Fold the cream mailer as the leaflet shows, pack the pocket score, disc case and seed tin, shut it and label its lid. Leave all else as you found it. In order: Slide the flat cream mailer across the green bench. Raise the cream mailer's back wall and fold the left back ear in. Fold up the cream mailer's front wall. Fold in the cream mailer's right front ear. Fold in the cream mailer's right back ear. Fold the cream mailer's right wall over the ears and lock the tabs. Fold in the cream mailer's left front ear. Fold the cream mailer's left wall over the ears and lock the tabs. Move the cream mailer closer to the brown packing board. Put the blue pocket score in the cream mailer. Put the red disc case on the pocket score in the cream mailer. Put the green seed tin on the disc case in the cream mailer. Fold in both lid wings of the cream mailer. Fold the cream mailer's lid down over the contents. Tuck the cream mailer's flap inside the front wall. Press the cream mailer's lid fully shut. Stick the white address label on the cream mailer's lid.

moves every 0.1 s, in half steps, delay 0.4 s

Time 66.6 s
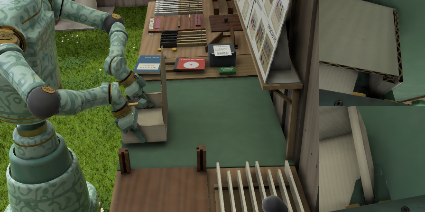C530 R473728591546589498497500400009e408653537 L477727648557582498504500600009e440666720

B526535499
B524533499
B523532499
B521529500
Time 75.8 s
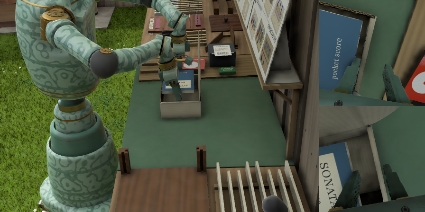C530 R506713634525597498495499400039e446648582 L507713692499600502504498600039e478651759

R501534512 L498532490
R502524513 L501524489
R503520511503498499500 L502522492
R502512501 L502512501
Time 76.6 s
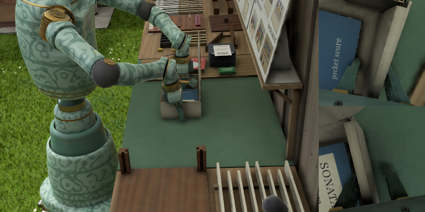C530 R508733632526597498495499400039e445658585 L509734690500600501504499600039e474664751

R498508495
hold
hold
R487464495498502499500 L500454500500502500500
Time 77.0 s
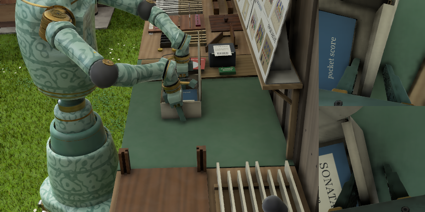C530 R508733632526597500496501400040e444658584 L509735692500600500504500600040e474664753

R475420496497502496500 L500410500
R471396503498502495500 L499392502500504500500
R475400514497504496525 L500400513500504500525
R494432546497504496500 L511434549500504500500
R511466583499504497500 L518470582
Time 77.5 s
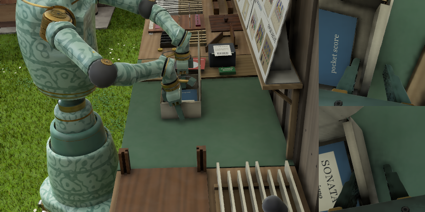C530 R507728631527596500495501400040e443657583 L510728691500600500504500600040e475663754

R519488605500504496500 L523490602499504502500
R520496608500504496500 L521498606
R519498605500504496500 L520500603502504501500
R522498604500504496500 L521500602
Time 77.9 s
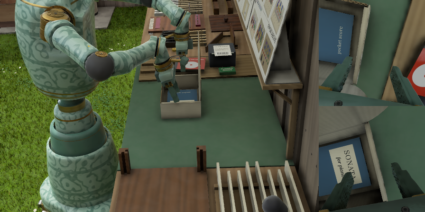C530 R503711638530595498493500400065e443649580 L511711698500600500507500600065e478652762

R522498604500502496500 L521500602502504501500
R522498604500502496500 L522500604
R522498604500504496500 L522498604500504500500
R522498604498504495500 L520498603
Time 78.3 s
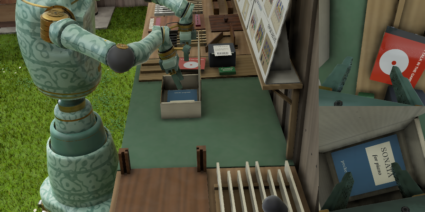C530 R508710661533594497490500401065e458650595 L516710721500600500510500599065e476652780

R521498606499502493500 L520500603500504500500
R520504603501502494500 L519506601
R517530588 L516530585503502499500
R510550566501502498500 L511552565
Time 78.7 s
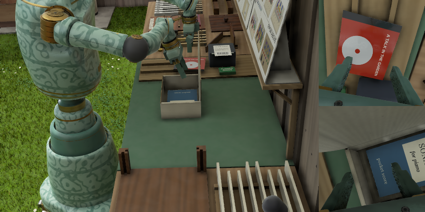C530 R513710684535594495487500401065e469651616 L521710743500600499513501599065e471651795

R504540536 L505540534
R502514510 L502514510500500500500
R501500498501498498500
R499498497
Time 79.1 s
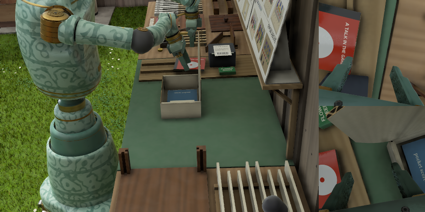C530 R517714705537593494485500401065e473653638 L525715764500600500515500599065e466653805

R498504499 L498504499
R496534503501500503500 L496534498
R494560506 L494560494
R498550512501500503500 L495552488
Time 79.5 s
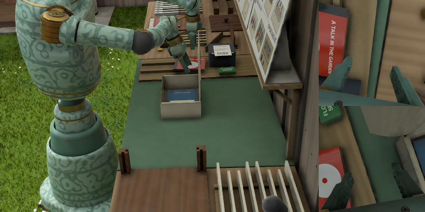C530 R518718707538592494485500401065e472657643 L525719766500600500515500599065e465655805

R501524519 L496524482
R500506521 L493506478
R500496521 L495496479
R501476512 L498476487
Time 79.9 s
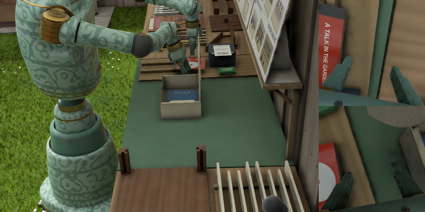C530 R517726708537593495485500401065e471661645 L525727765499600500515500599065e464659804

R500454509 L498456487
R498442508e512464495 L498444487
R498440508 L497442489
R498440508 L497442489
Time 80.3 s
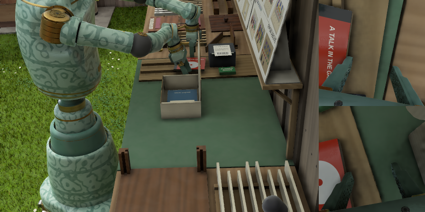C530 R518727712536593494485499401064e470662650 L524728763500600501514499599064e465661802

R498444508 L497446489
R498464508 L497464489
hold
hold
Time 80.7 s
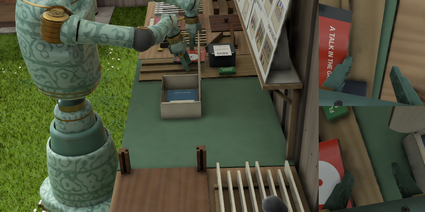C530 R518716712536593493485499401064e472656648 L524717762500600502515498599064e465656804

hold
hold
R475494480503494499500 L466498462496496500500
R455496452504490500500 L435498434496490500500
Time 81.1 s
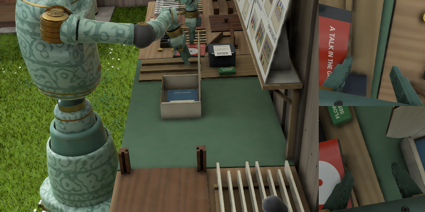C530 R518711712536593493485499401064e473652648 L524711762500600502515498599064e466652805

R450496435504488500500 L427496416497488501500
R456496429504488502500 L436496412497490501500
R469496425504492502500 L457498405
R482498418 L479498398495498502500
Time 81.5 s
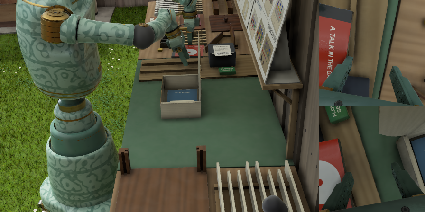C530 R515711708537593494488499401064e473652644 L520712759500600501512499599064e465652806

R491498414 L490498395
R496496414 L492498394
R496496414 L494496395
R495498416 L494496395
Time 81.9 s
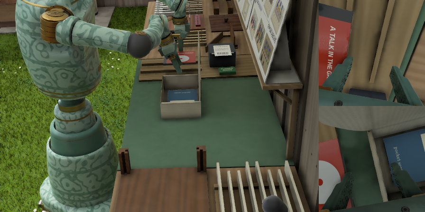C530 R508710691537593497494499400064e471651624 L509711742500600502506498600064e468651802

R496498414 L495496393
R496496414 L495496393
R496496414 L494496395
R495498416 L494496395
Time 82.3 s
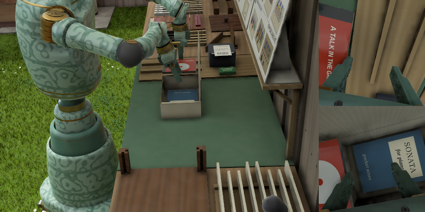C530 R507711668537593497494499400064e462651602 L509712719500600502505498600064e476651783

R496498417 L494496395
R496496421 L493496401
R497496455 L494496434
R497496492 L495496470
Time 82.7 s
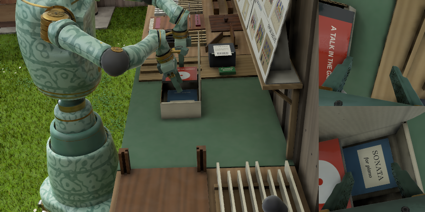C530 R507711650537593497494499400064e453650590 L508712701499600502505498600064e478651769

hold
R498496512
hold
hold
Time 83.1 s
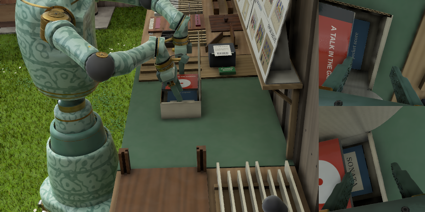C530 R506711635537593497494499400064e442649580 L508712686499600502505498600064e478651751

hold
R499500511 L496500491
R499512511 L494512490
R497528510503496499500 L494528490
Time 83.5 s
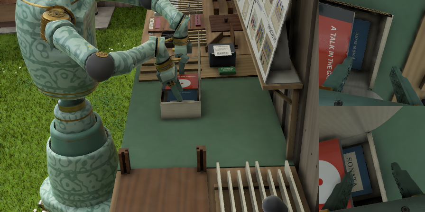C530 R506711635537593497494499400064e442649580 L508712686500600502505498600064e478651751

R496542512 L496542491
R498550512504498500500 L496550491
R501550512 L496550491
R501544512 L498544490
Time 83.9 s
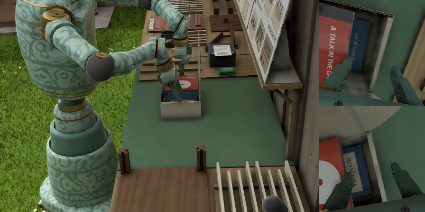C530 R507713635537593496494499400064e443650580 L508714686500600502505498600064e478652751

R501532512 L498534490
R499524511 L498524490
R501520512 L498520490
R502518510 L499518493
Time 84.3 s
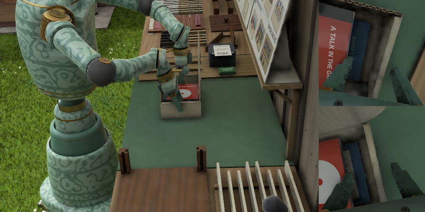C530 R507724635537593497495499400064e443655581 L508724686500600502505498600064e476658750

R502508501 L499510502
R497502492 L497500510
R498500490 L500498509
R498500495
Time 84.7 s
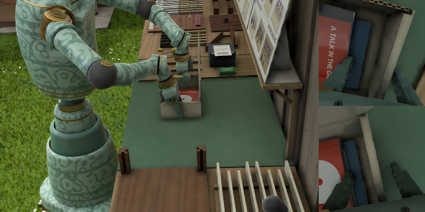C530 R507730635537593497494499400064e443658583 L509730686500600501505499600064e474661748

hold
L499498502
hold
hold
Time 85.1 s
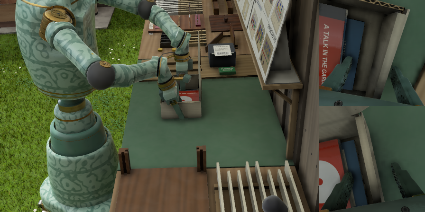C530 R508730634537593499495500400065e442658582 L509731688500600500505500600065e475662750

R498482499504514505500 L500452500
R498464499509528509500 L500408500
R500454500509532509500 L500402509499504497500
R500454500509534509500 L499420520497510496500
R500456500511534510500 L503452533494520494500
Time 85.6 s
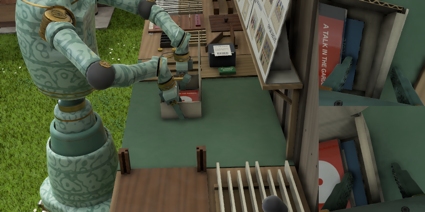C530 R507730634537593499495501400065e442658582 L509731688500600500505500600065e475662751

R500456500511534510500 L503480542493530492500
R500456500511532510500 L502496548491534491500
R501456498511532510479 L502498551489534490500
R502458492511534510500 L502498553489534490500
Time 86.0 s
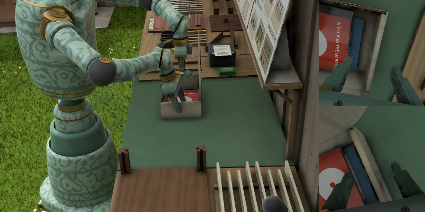C530 R507721633530595498472506404065e443654582 L509712690502600499509501600065e478652757

R502460488508534511500 L502498553492536489500
R500462482508532511500 L502498551492536489500
R501462480511532510500e498472495 L502498551491534491500
R502462479511534510500 L502498553491534491500
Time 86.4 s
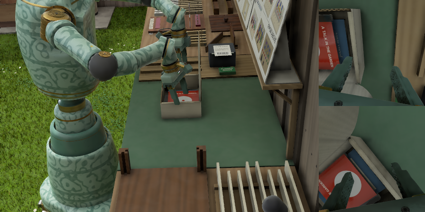C530 R507712633523597499449511415063e445649582 L510710700508599490532507594065e477654772

R503464477511534510500 L502498553489534490500
R503464477511532510500 L502498551489534490500
R501462476509532509500 L502498551491534491500
R501462476509534509500 L503498547492534489500
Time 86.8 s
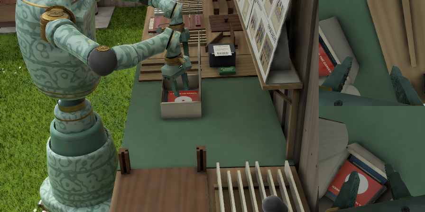C530 R508704630515599502429512431044e445644581 L510710711512597481557509582065e473658787

R502464479511534510500 L502498544490536488540
R503466481511532510500 L500500547489536490540
R503468481509532509500 L501500555491534491540
R504468484509534509500 L501498557492534489512
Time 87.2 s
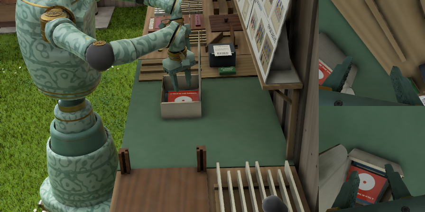C530 R508696625509599507413511452044e444640580 L511709722513595470576510564065e466661801

R505466491511534510500 L502498556490536488500
R511468506511532510500 L502500553489536490500
R513472518509530509500 L501500550491532491500
R508482515506518506500 L499500531494520494500
